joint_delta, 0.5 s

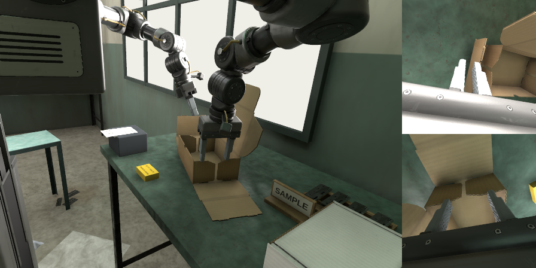R joints 87 9 -112 107 -60 -11 106, 430 -29 88, 2 16 -99, -98 19 1, 66. L joints 88 55 -107 115 -49 -13 -44, 507 281 136, 28 -30 -91, -17 -95 26, 14. Torso joints 798. Base. Camera 95 -570 372, 44 84 -33, 89 -45 6

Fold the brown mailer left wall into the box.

R489495492507502475508495 L500499500498499502500501 T499 B500500500
